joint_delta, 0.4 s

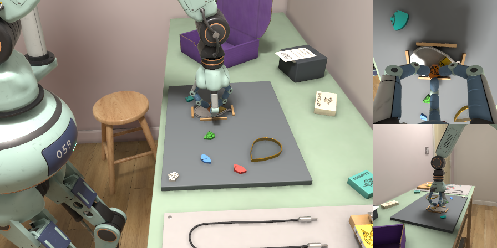R joints -24 39 106 4 27 34, 420 224 35, -2 8 -100, 97 -24 -4, 20, tips 0 -20 133, 15 8 132, -15 8 132. Torso joints 291. Base. Camera 559 -568 570, -22 78 -59, 97 23 -6

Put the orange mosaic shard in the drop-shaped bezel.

R500507488495518507485t500504497i497497498m503496498
